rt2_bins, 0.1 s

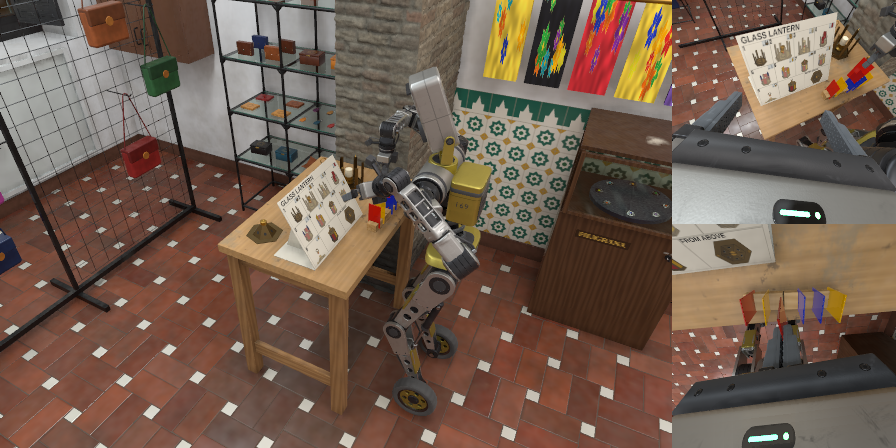R 293 -103 216, 0 0 -100, 10 -99 0, 2. L 205 335 406, 66 -41 -63, -58 -81 -9, 110. Base. Camera -295 1506 1223, 36 -72 -59, -89 -45 -1

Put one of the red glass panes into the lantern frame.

0 133 123 133 128 128 142 254 128 128 128 128 128 128 0 128 128 128
